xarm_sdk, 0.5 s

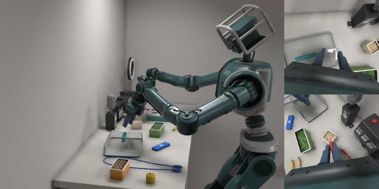R 562 -77 108, 21 55 -81, 94 -35 0, 11. L 580 181 94, 39 -15 -91, -34 -94 1, 40. Base. Camera 226 1821 666, 17 -95 -25, -98 -18 2
right.set_servo_cartesian([561.7, -76.7, 107.6, 179.8, -35.8, 69.7])
right.set_gripper_position(83)
left.set_servo_cartesian([580.4, 181.2, 94.3, 179.1, -24.6, -19.6])
left.set_gripper_position(308)
base.move(0.0, 0.0, 0.0)

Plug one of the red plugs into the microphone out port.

right.set_servo_cartesian([567.0, -45.6, 110.7, 180.2, -35.7, 47.6])
right.set_gripper_position(3)
left.set_servo_cartesian([580.4, 181.2, 94.1, 179.1, -24.6, -19.6])
base.move(-0.1, -0.1, 0.0)
